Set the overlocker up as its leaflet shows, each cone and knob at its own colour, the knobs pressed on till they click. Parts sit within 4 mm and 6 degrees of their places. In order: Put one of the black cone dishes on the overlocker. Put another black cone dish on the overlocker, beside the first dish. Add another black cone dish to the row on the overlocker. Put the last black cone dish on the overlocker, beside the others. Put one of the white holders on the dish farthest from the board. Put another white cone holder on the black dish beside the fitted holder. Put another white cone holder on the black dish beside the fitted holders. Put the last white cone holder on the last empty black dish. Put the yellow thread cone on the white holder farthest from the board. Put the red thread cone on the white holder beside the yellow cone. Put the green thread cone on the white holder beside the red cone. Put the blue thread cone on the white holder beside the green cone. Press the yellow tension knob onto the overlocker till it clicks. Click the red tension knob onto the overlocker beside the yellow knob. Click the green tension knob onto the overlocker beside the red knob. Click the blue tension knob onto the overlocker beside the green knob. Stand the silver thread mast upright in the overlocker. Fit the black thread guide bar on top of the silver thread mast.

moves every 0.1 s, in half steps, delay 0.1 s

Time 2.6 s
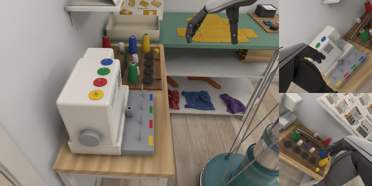C542 R574555474500600500402500519096t515488623i521606624m504606625e662507505 L549559373500600500598500481096t515512623i521394624m504394625e562516295

hold
R502516498500498500500t500506501i500494501m500494500 L491500489502504500500
R504542492500494500500t500511501i500489501m500488500 L476500470504512500500
R509570489500484500500t500511501i500488501m500488500 L466500458506522500500
R511588485500474500500t500512500i500488500m500488500 L465500454508530500500
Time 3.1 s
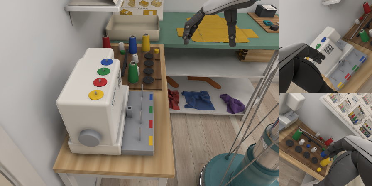C542 R575561473500600500401500516086t515496624i521596626m504598625e663508505 L546559369500600502597500475096t515512623i521394624m504394625e564516290

R513594485500468500500t500502500i500499500m500499500 L467500456510534503500
R511592485500468500500t500513500i500493500m500496500 L468500460510534503500
R511590487500466500500t500503500i500498500m500497500 L468500462510534503500
R511590485500466500500t500504500i500497500m500495500 L470500464510534501500
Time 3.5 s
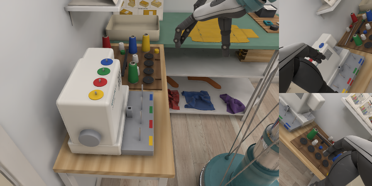C542 R577580470500600500400500493068t515507625i521588626m504591625e665514503 L539559360500600508588504452096t515512623i521394624m504394625e571513273

R511590485500468502500t500504500i500498500m500498500 L470500464510534501500
R511594485500468502500t501519498i500488499m500494499 L470500464510534503500
R511588487500474500500t500499500i500499500m500498500 L470500462510536503500
R509572489500482500500 L470500462510536501500
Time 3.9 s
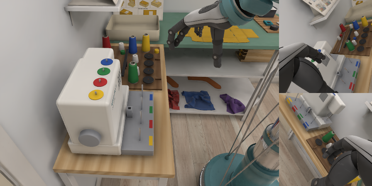C542 R579600466500600500405500470050t516518624i521580625m504585625e664523500 L533559353502599515573509432096t515512623i521394624m504394625e577510263

R506546492 L468500464510534501500
R504520496 L468502462510534503500e506494492
L468502460510534503500e502500498
L465500458510534503500
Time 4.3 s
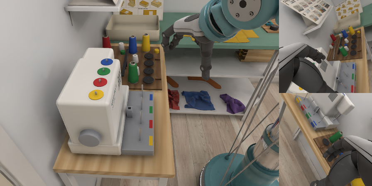C542 R581608465500600500407500464063t515508625i521586626m504586625e664529498 L526559345505598521554515417096t515512623i521394624m504394625e580508260

L464500460508532502500
R498500500 L466500460506524502500
L476500470504514500500
L489498487502506500500
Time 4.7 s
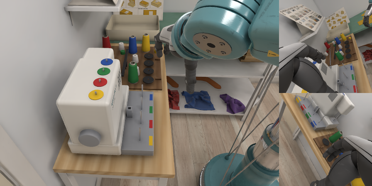C542 R580608465500600500406500465063t515508625i521586626m504586625e664529498 L519559337508596525537521409096t515512623i521394624m504394625e579511261

L498500498
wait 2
B500499501
B502496508
B505491520
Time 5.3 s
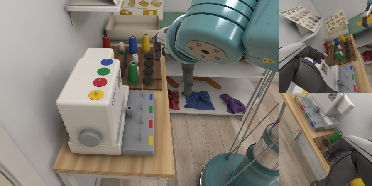C542 R580608465500600500406500465063t515508625i521586626m504586625e664529498 L518559336509596525535521409096t515512623i521394624m504394625e579511262

B509485533
B512478544
B515473555
B517470563
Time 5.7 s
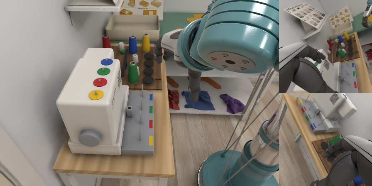C542 R570608465500600500410500456063t515508625i521586626m504586625e649529505 L520559330506596526544521413096t515512623i521394624m504394625e587511263

B519468569
B520466573
B521465574
B520466573
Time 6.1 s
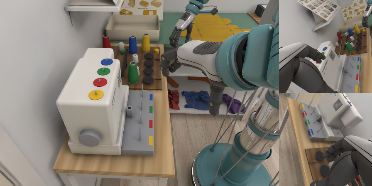C542 R546608461500600500421500438063t515508625i521586626m504586625e615529517 L525559319501596527561521423096t515512623i521394624m504394625e605511267

B519468569
B517471563
B515474555
B512479545
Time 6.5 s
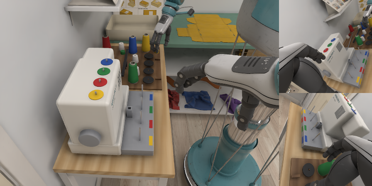C542 R523608452500600500436500423063t515508625i521586626m504586625e579529521 L532559309495596526576521438096t515512623i521394624m504394625e621511275

B509484534
B505490521
B502496509
hold
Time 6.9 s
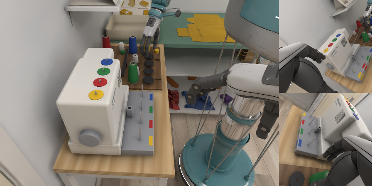C542 R511608446500600500445500417063t515508625i521586626m504586625e560529521 L536559305492596526582521447096t515512623i521394624m504394625e629511280

hold
hold
hold
hold
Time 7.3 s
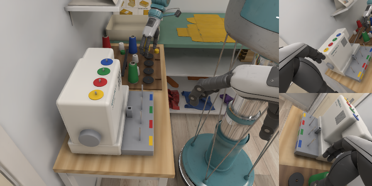C542 R512608445500600500445500416063t515508625i521586626m504586625e560529521 L537559304492596526582521447096t515512623i521394624m504394625e629511280

R500508500e500506500 L500508500e500520502
R500520500e498520500 L500522500e502548506
R500536500e498534500 L500536500e502568506
R500546500e498542500 L500546500e500576508
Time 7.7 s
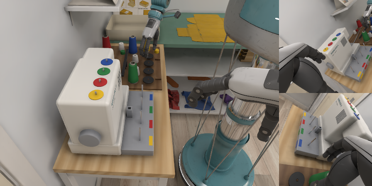C542 R512610445500600500445500416063t515508625i521586626m504586625e559531521 L537561304492596526582521447096t515512623i521394624m504394625e629516281

R500554500e498546498 L500554500e500576508
R500552500e498546498 L500552500e498568506
R500546500e498544500 L500546500e498562504
R500544500e498542500 L500546500e498562504
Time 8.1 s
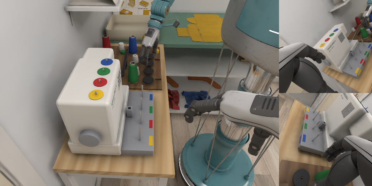C542 R511621445500600500445500416063t515508625i521586626m504586625e559541520 L537572304492596526582521447096t515512623i521394624m504394625e629531282

R500544500e496540500 L500544500e498560504
R500542500e496540500 L500542500e498556502
R500540500e496540500 L500542500e498556502
R500540500e496540502 L500542500e498556502
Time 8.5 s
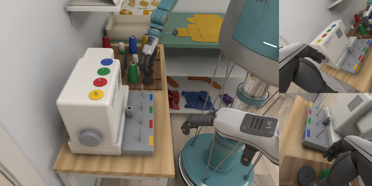C542 R511630445500600500445500416063t515508625i521586626m504586625e558549520 L537581304492596526582521447096t515512623i521394624m504394625e629544283

R500542500e496540500 L500542500e498560504
R500540500e496538500 L500540500e496560506
R500532500e494532502 L500532500e496556504
R500518500e494520504 L500518500e496544502
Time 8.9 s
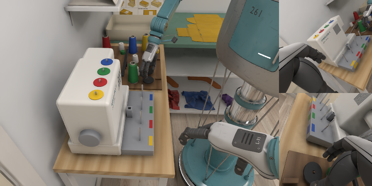C542 R511639445500600500445500416063t515508625i521586626m504586625e558558520 L537590304492596526582521447096t515512623i521394624m504394625e629557284

Le498526504
hold
hold
hold
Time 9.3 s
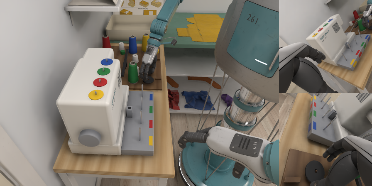C542 R511641445500600500445500416063t515508625i521586626m504586625e557560521 L537592304492596526582521447096t515512623i521394624m504394625e628563284

hold
R498518496
R496534494
R498536496
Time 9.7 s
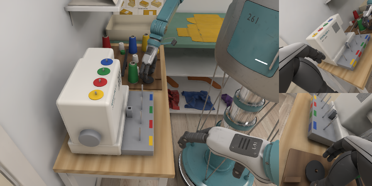C542 R511642445500600500445500416063t515508625i521586626m504586625e557561520 L537592304492596526582521447096t515512623i521394624m504394625e628563284

R498528500 L500500500
R500518500
hold
hold
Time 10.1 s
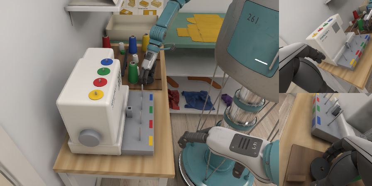C542 R511649445500600500445500416063t515508625i521586626m504586625e558566518 L537592304492596526582521447096t515512623i521394624m504394625e628563284

hold
Rt500504500i500496500m500495500
R502502500
Rt500504500i500496500m500495500
Rt500504500i500496500m500495500
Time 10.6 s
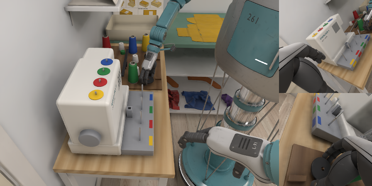C542 R511649445500600500445500416056t515511625i521582626m504581625e558566518 L537592304492596526582521447096t515512623i521394624m504394625e628563284

Rt500504500i500495500m500495500
Rt500499500i500495500m500499500
Ri500499500
Rt500508499i500496499m500497499
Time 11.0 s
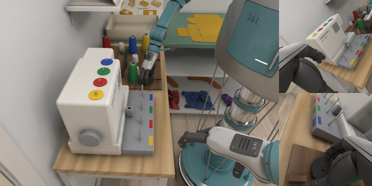C542 R511649445500600500445500416053t515511625i521578626m504579626e558566518 L537592304492596526582521447096t515512623i521394624m504394625e628563284

Rt501516498i500492499m500494499
Rt501521497i500488498m500493498
Rm500493498
R500496500t501521497i499486498m500491498
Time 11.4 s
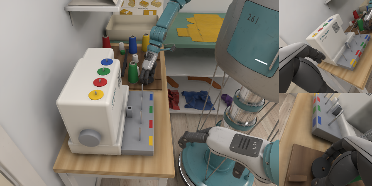C542 R511649445500600500445500416049t515514624i522577625m504578625e558566518 L537592304492596526582521447096t515512623i521394624m504394625e628563284

R500476494
R503452484
R508434460500502500500
R512426437500506500500
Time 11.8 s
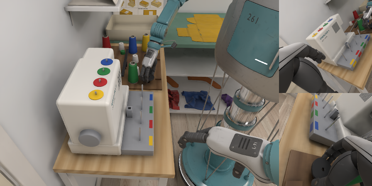C542 R512640441500600500445500417049t515514624i521577625m504577625e557563519 L537592304492596526582521447096t515512623i521394624m504394625e628563284

R511426419500508500500 L500500500
R507430412500510500500
R502438406500512500500
R498448402500514500500
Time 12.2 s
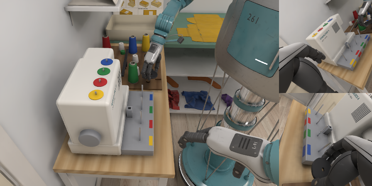C542 R514625423500600500439500421049t515513624i521577625m504577625e554574510 L537592304492596526582521447096t515512623i521394624m504394625e628563284

R492460397500514500500
R486470395500514500500
R480482393500514500500
R476490392500514500500
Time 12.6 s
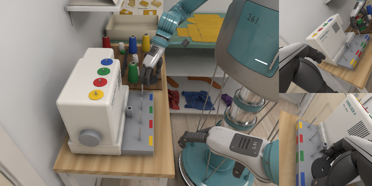C542 R511619401500600500431500428049t515513624i521577625m504577625e548586487 L537592304492596526582521447096t515512623i521394624m504394625e628563284

R475496390500514500500
R475502390500514502500
R476508392500514502500
R476512392498512502500
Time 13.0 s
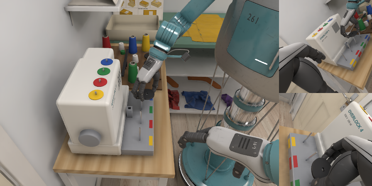C542 R506619380500600501424500434049t515513624i521577625m504577625e544589467 L537592304492596526582521447096t515512623i521394624m504394625e628563284

R476516392498510500500
R478518394498508500500
R482516409
R484514429
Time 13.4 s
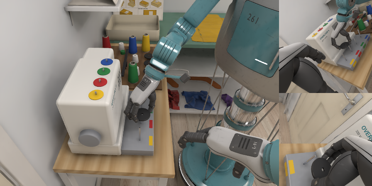C542 R501622358501600500420501440049t515513624i521577625m504577625e543586443 L537592304492596526582521447096t515512623i521394624m504394625e628563284

R490510461
hold
hold
R500502502500500502500
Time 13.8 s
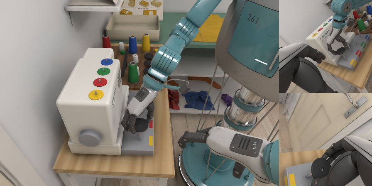C542 R500623351500600500420500440049t515513624i521577625m504577625e544583434 L537592304492596526582521447096t515512623i521394624m504394625e628563284

hold
hold
R498508500
R498514498
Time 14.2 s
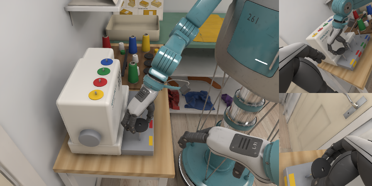C542 R500623350499600500420500440049t515513624i521577625m504577625e544583434 L537592304492596526582521447096t515512623i521394624m504394625e628563284

R498516498
R500516498
R500524500
R500532500
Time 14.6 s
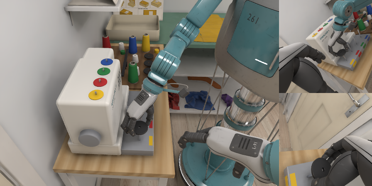C542 R500627350499600500420500440049t515513624i521577625m504577625e544583434 L537592304492596526582521447096t515512623i521394624m504394625e628563284

R500542500
R500548500e504504500
R500550500
R500546502
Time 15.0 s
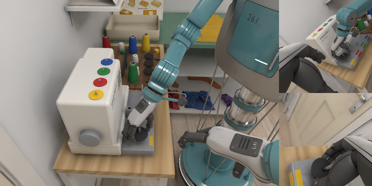C542 R500636350499600500420500440049t515513624i521577625m504577625e546584433 L537592304492596526582521447096t515512623i521394624m504394625e628563284

R500536500
R500522500
hold
hold
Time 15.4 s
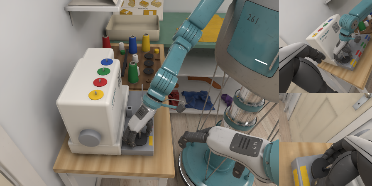C542 R499642350499600500420499440049t515513624i521576625m504577625e547585432 L537592304492596526582521447096t515512623i521394624m504394625e628563284

Rt501516498i499491498m501494499
Rt500505500i500497500m500498500
R500500500t500499500i500501500m500501500
Rt500499500i500501500m500501500
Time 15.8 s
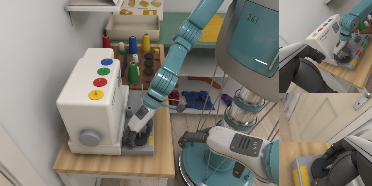C542 R500642350499600500420500440050t515512625i521577626m504578625e547585432 L537592304492596526582521447096t515512623i521394624m504394625e628563284

R500498500t500499500i500502500m500502500
R500494504t500498500i500502500m500502500
R501476518t500495500i500507500m500506500
R500458538i500507500m500506500
R500454570t500498500
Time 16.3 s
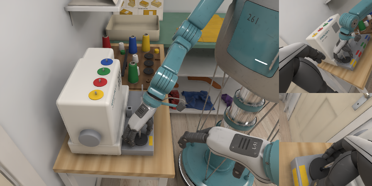C542 R500640352499600500420500440057t515509625i521581626m504581625e547586434 L537592304492596526582521447096t515512623i521394624m504394625e628563284

R500458594500498498500
R501464608500496498500t500501500
R503468610e491504612
R505472611502494500500
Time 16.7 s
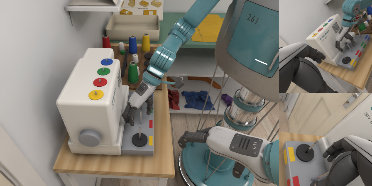C542 R500630372499600499421499439064t515507625i521586626m504586625e545590459 L537592304492596526582521447096t515512623i521394624m504394625e628563284

R505474611502494498500
R507476613500494498500
R507478613500494498500
R511486613502492498500
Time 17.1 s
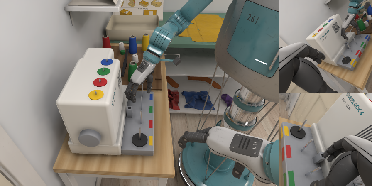C542 R501625393499600500423499436063t515508625i521586626m504586625e545588476 L537592304492596526582521447096t515512623i521394624m504394625e628563284

R515492613502492498500
R519502613500492500500
R521512611500494500500
R524526608500494498500
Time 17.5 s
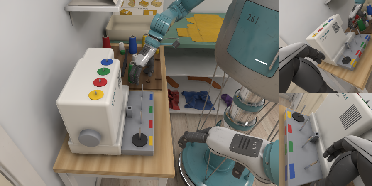C542 R504623416499600500427500432063t515508625i521586626m504586625e550579501 L537592304492596526582521447096t515512623i521394624m504394625e628563284

R526534604500494498500
R526542602500494500500
R524548602500494500500
R518550601
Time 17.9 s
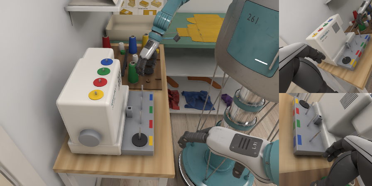C542 R510631441499600500431499428063t515508625i521586626m504586625e559559522 L537592304492596526582521447096t515512623i521394624m504394625e628563284

R512548599502498498500
R505538588
R498526570
R498514540500500500500
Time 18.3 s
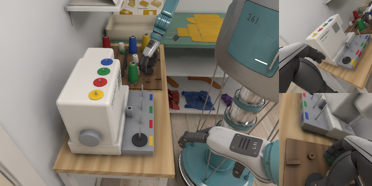C542 R512640461500600500432500427063t515508625i521586626m504586625e560547527 L537592304492596526582521447096t515512623i521394624m504394625e628563284

hold
hold
hold
R500500500
